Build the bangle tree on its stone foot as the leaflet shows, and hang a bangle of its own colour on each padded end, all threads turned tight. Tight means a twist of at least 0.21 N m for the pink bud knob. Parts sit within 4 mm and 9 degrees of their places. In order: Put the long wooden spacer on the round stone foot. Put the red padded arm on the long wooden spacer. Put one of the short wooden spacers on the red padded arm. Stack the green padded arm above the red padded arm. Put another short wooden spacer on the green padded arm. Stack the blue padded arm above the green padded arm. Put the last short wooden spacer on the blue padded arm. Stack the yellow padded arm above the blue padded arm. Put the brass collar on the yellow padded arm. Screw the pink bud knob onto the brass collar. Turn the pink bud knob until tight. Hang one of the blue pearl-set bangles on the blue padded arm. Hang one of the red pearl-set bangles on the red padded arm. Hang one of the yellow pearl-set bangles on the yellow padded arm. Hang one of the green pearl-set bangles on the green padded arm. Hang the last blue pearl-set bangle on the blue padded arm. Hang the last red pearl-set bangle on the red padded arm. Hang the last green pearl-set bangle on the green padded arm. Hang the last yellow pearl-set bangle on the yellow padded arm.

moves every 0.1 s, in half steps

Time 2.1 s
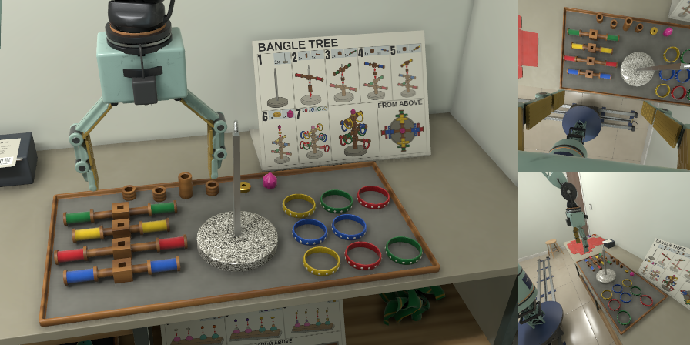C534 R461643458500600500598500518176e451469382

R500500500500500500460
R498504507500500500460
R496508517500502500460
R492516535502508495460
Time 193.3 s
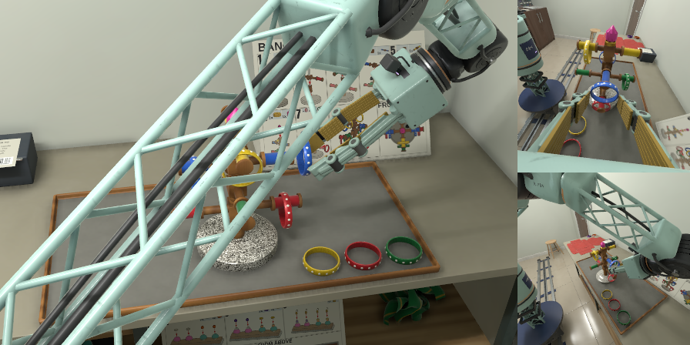C534 R530656497423562486482500598071e532550426

R463504493
R454506492500498500500
R454510492
R459514492
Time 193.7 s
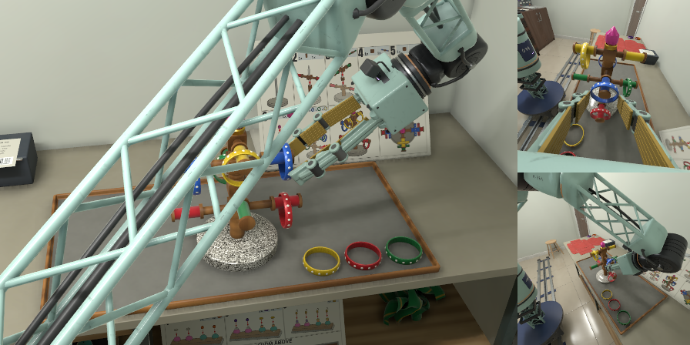C534 R521658495423562485482500598071e528544426

R473514495500500500500
R487514499
R497510499
R499504498500500500515
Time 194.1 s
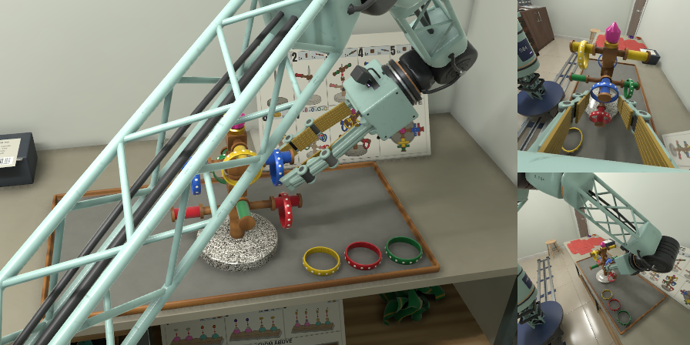C534 R518660495423562485482500598071e526543426

hold
R500500500
hold
hold
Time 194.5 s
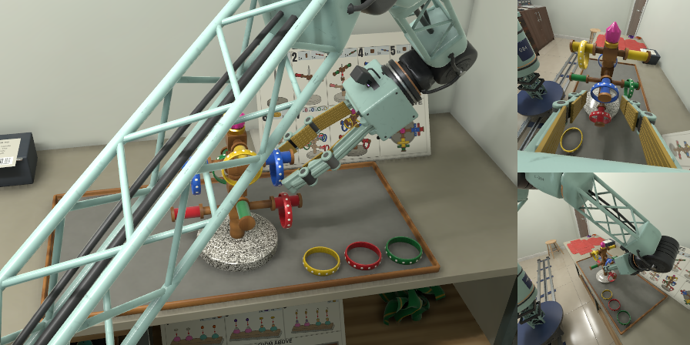C534 R518660495423562486482500598087e526543426

hold
hold
R509494501
R518486504
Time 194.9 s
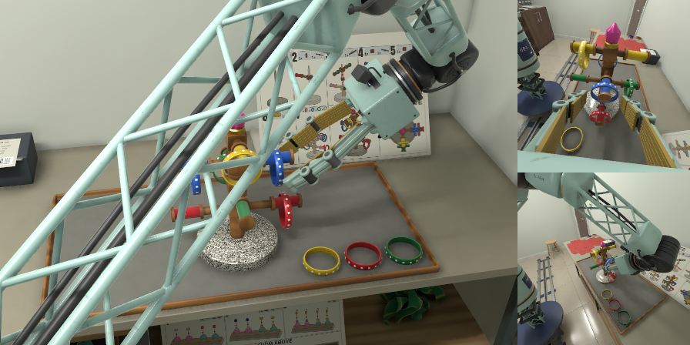C534 R519660495423562485482500598087e526543426

R531480503
R539480502502502499500
R552492496500508496500
R560508488501516491496
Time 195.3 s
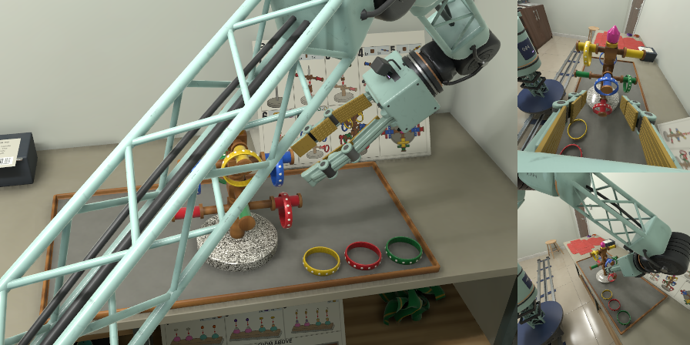C534 R528657495424564488485500599087e530544424

R569530478501524487500
R575544467501528485500
R575556461500532483500
R573562460500532483500
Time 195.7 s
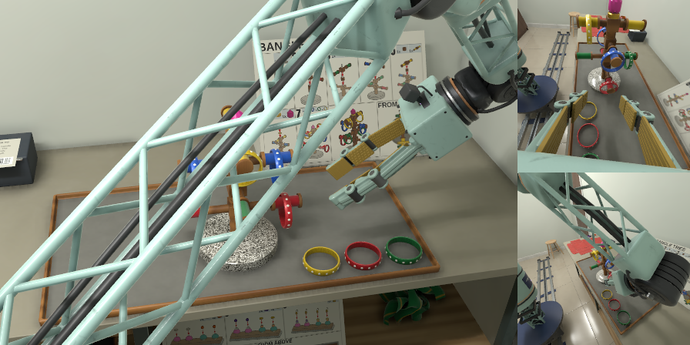C534 R544667488429570504507501600083e538540415

R568562460499532481500
R564564461497532482500
R551554466498528484500
R540542474498522488500
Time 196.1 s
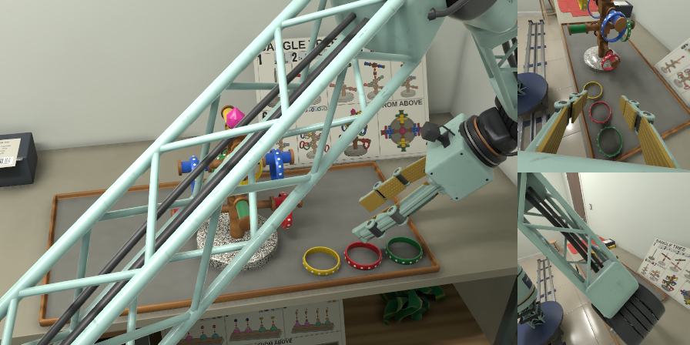C534 R556680480438576518528500596083e544536406

R524526485498512490500
R516516492497506493500
R507506497
R504504499
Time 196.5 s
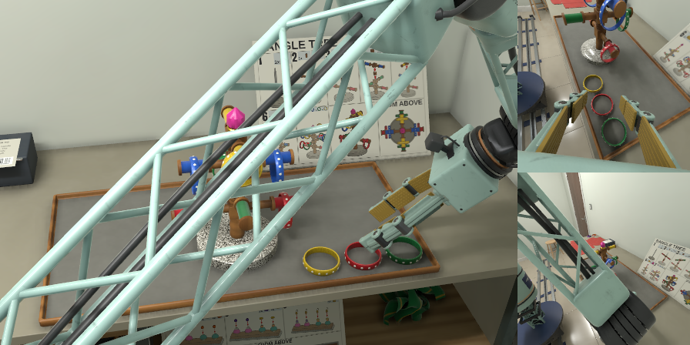C534 R560683479441578520533500595083e546535403

hold
hold
hold
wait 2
R498508501
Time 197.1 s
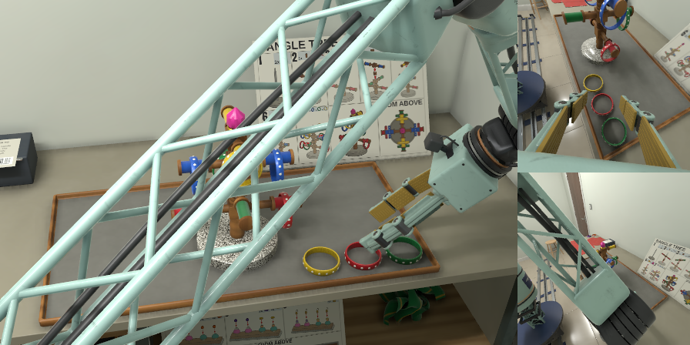C534 R559683478442579520532500595083e546535403

R494518502
R489534504
R485544506
R485548506502502499500
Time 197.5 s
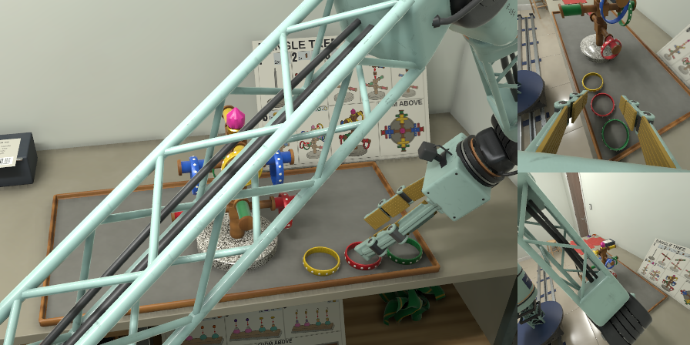C534 R557689479442579520532500595083e546538406

R487546505
R491532504
R494520502
R497508499
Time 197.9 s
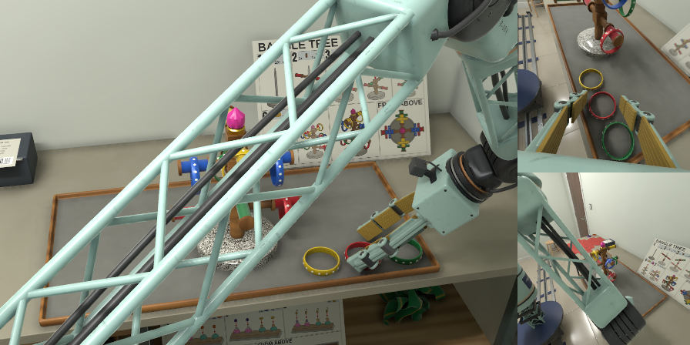C534 R555696480442579521533500594083e547542408

hold
R500500500
R500500500500500500479
hold
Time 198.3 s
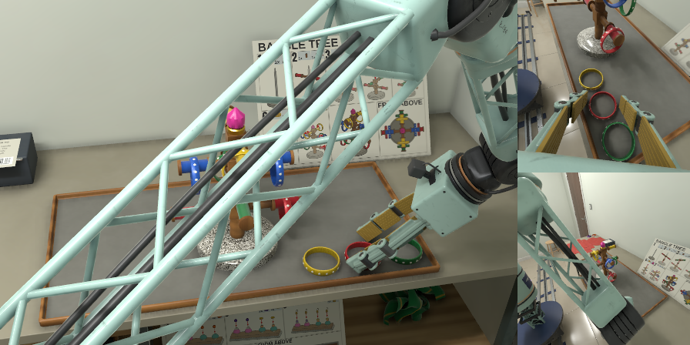C534 R555697480442579521533500594082e547542408

R500502500
hold
hold
hold
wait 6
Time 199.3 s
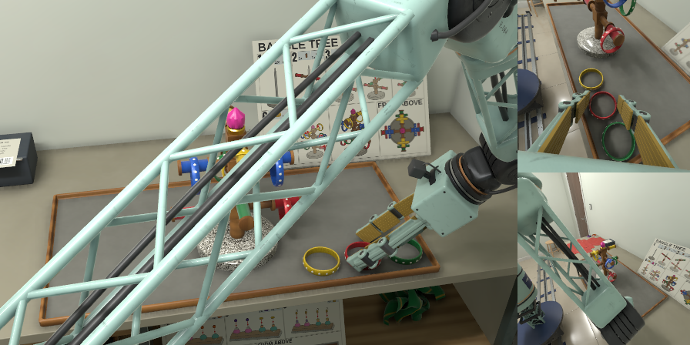C534 R555697480442579521533500594071e547543408

R500488500
R497472499
R492446490499498498500
R486426480497498497500
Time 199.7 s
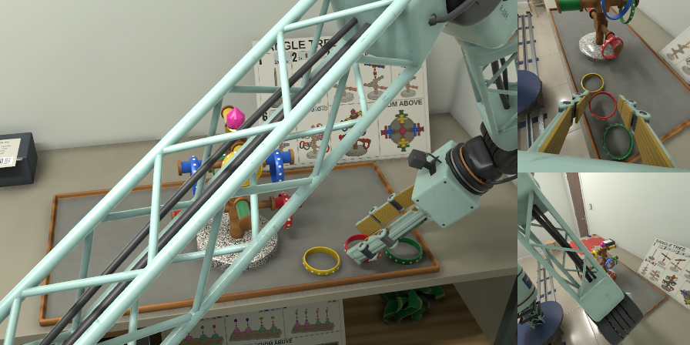C534 R554689479443579521533499594071e545538406

R470416460493496492500
R456420444489494487500
R441430433485492482500
R432438432481490477500
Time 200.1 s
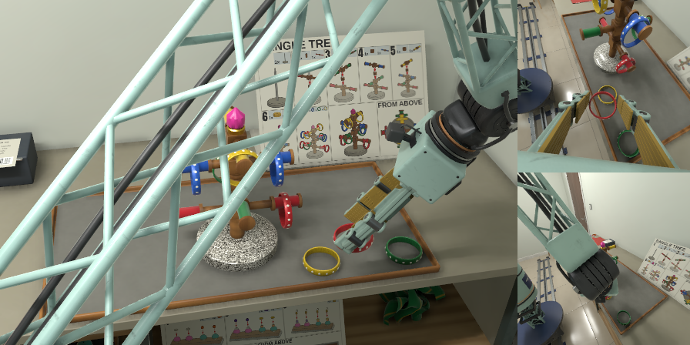C534 R544673466451586515531501595071e533515399

R422448433479488474500
R417454433479486472500
R412462437480486469500
R407468441481486471500
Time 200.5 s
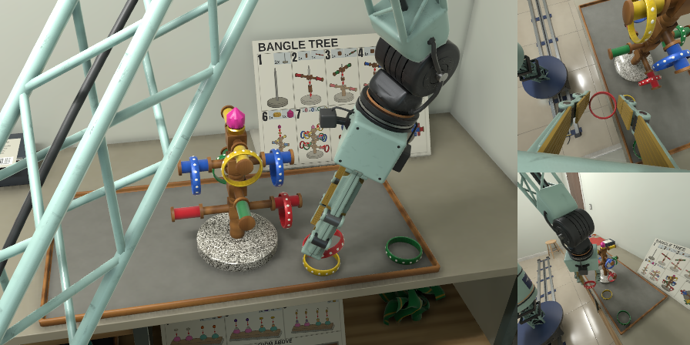C534 R526664452471596502524506597071e510494393

R403472447482486470500
R401476452484488470500
R397482460489488470500
R400486467491488471500
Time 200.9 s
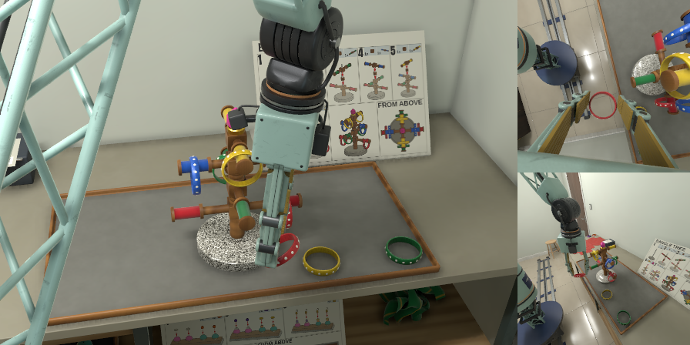C534 R506660442493600493518508598071e484480389

R405492476493488475500
R410494482493490477500
R415498489494490479500
R419500496497490480500
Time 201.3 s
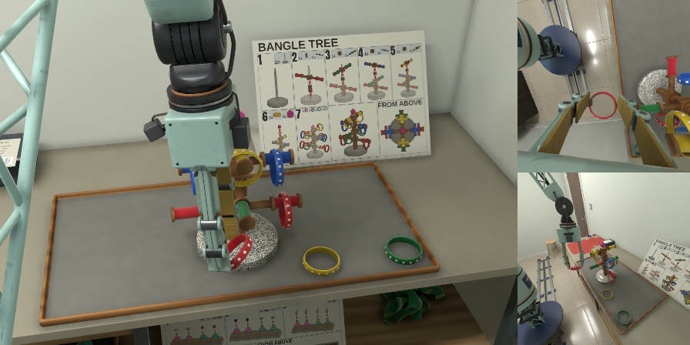C534 R487659439513599490512509599071e464474388

R423504499499490479500
R425506505499490479500
R428510512500490478500
R430514518500490478500
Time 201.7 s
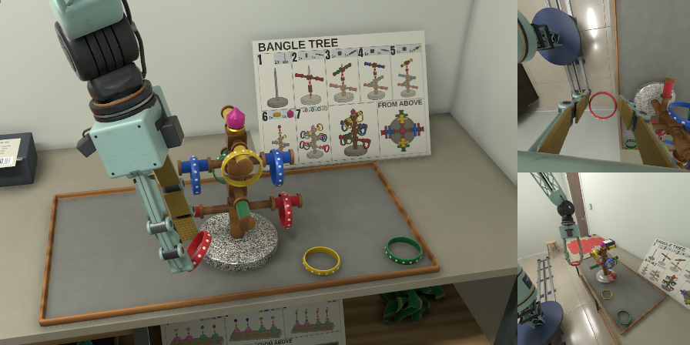C534 R473660440528596491506507600071e446475392

R430518524502490478500
R433520532504488475500
R436524539505486473500
R438530551506486470500
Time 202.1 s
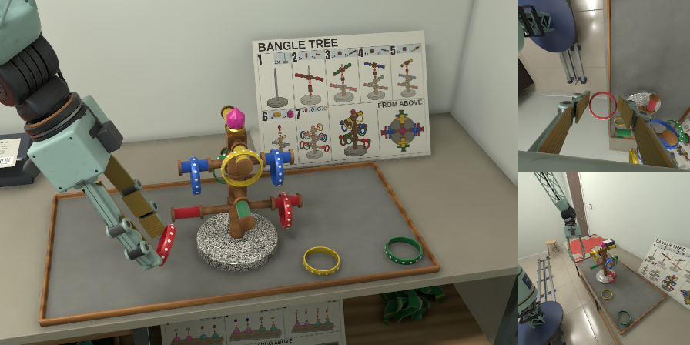C534 R459664446546589496499505600071e427482401

R445534563507484467500
R456538570506482466500
R469540578508482465500
R482544588511484466500
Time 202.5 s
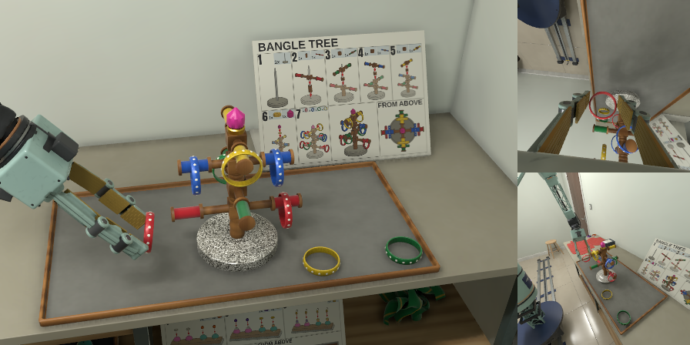C534 R449672461566575505489503599071e406498416

R493546590510486471500
R504542586509488479500
R511532569507490489500
R511520545505492496500
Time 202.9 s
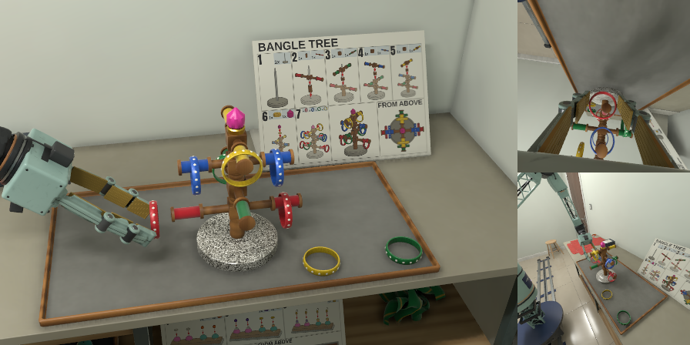C534 R449681479577562513482501598071e397516430

R509510524
R505504509
hold
R502500499500500500500
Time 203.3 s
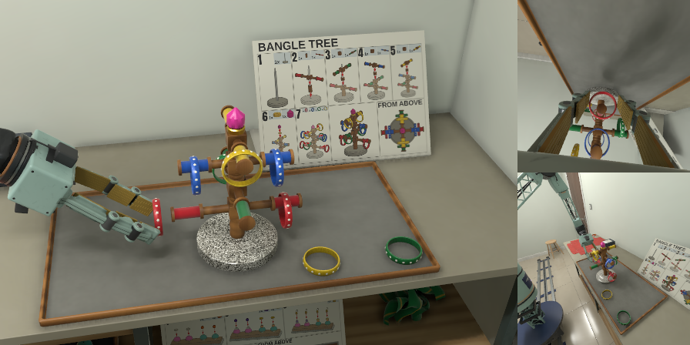C534 R449682482577562515480500598071e397518431

hold
hold
R500500500
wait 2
R509500501
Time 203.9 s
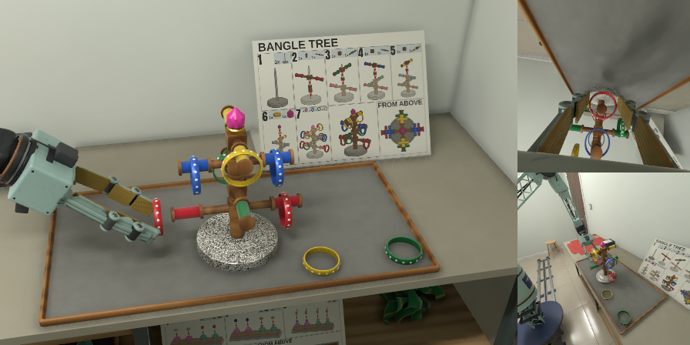C534 R449682482577562515481500598071e398518431

R520500503
R537504507
R547506510
R548510510
